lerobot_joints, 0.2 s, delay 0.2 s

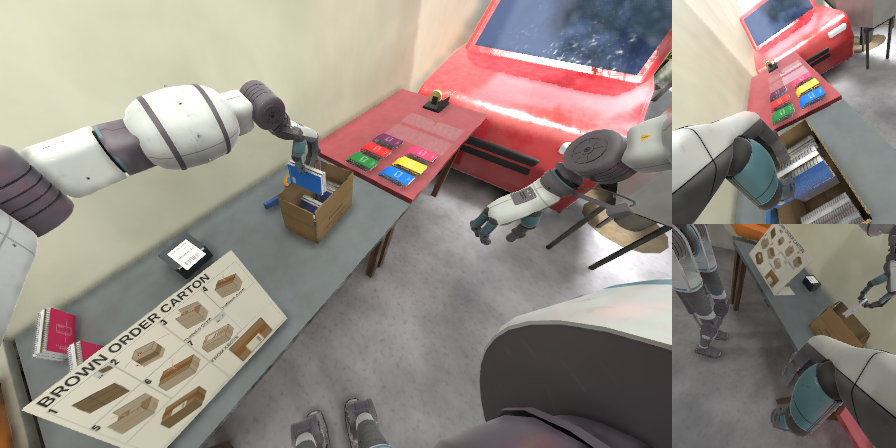R joints 6 123 -39 123 -39 30 94, 347 -528 272, -7 -24 -97, 36 90 -25, 37, tips 21 29 153, 29 86 154, 6 86 154. L joints 91 26 -88 89 72 -56 21, 742 -77 299, -5 4 -100, -69 72 6, 25, tips 22 -37 152, 30 -82 154, 6 -82 154. Torso joints 557. Base. Head -14 52. Camera 116 -19 771, 60 -15 -78, -25 -97 0
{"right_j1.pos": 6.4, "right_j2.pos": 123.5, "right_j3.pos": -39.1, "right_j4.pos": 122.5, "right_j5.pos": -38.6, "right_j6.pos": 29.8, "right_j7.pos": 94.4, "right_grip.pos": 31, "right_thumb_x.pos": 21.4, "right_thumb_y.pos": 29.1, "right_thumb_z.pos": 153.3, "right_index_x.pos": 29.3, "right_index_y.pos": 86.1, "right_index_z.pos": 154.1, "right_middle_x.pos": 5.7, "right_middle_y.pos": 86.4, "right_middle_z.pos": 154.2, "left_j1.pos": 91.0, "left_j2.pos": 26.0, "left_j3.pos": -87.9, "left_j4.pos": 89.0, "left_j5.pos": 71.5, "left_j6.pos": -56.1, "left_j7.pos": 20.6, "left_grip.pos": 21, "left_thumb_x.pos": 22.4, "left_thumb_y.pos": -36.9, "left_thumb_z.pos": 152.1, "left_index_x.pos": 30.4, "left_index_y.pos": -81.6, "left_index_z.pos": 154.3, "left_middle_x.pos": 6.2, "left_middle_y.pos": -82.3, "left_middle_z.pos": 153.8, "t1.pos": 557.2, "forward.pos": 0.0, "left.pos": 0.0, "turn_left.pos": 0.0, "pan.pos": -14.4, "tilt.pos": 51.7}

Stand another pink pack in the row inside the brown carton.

{"right_j1.pos": 6.7, "right_j2.pos": 123.6, "right_j3.pos": -39.4, "right_j4.pos": 122.7, "right_j5.pos": -38.5, "right_j6.pos": 29.7, "right_j7.pos": 94.3, "right_grip.pos": 31, "right_thumb_x.pos": 21.7, "right_thumb_y.pos": 29.4, "right_thumb_z.pos": 153.3, "right_index_x.pos": 29.3, "right_index_y.pos": 86.2, "right_index_z.pos": 154.1, "right_middle_x.pos": 5.7, "right_middle_y.pos": 86.5, "right_middle_z.pos": 154.1, "left_j1.pos": 86.1, "left_j2.pos": 24.5, "left_j3.pos": -91.1, "left_j4.pos": 86.1, "left_j5.pos": 66.1, "left_j6.pos": -51.9, "left_j7.pos": 21.5, "left_grip.pos": 8, "left_thumb_x.pos": 24.6, "left_thumb_y.pos": -55.1, "left_thumb_z.pos": 146.9, "left_index_x.pos": 29.8, "left_index_y.pos": -68.1, "left_index_z.pos": 150.5, "left_middle_x.pos": 6.4, "left_middle_y.pos": -75.8, "left_middle_z.pos": 151.3, "t1.pos": 556.7, "forward.pos": -0.1, "left.pos": 0.1, "turn_left.pos": 0.0, "pan.pos": -14.5, "tilt.pos": 51.7}
